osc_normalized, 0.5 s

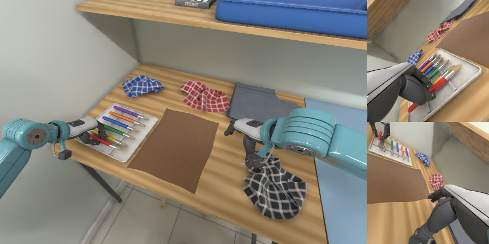R 450 -110 902, 0 0 -100, 88 47 0, 96, tips 15 -12 123, 21 106 124, 4 106 125. L 460 372 823, 12 -3 -99, -95 28 -12, 8, tips 15 -36 124, 21 -59 126, 4 -59 125. Base. Head 9 49. Camera 159 12 1323, 65 10 -75, 15 -99 0

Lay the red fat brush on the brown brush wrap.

[0.000, 0.000, 0.000, 0.000, 0.000, 0.000, -1.00, 0.000, 0.000, 0.000, 0.000, 0.000, 0.000, 0.000, 0.000, 0.000, 0.033, -0.435, 0.094, 0.013, 0.055, 0.032, 1.00, 0.000, 0.000, 0.000, 0.000, 0.000, 0.000, 0.000, 0.000, 0.000, 0.000, 0.000, 0.000, 0.000, 0.000]
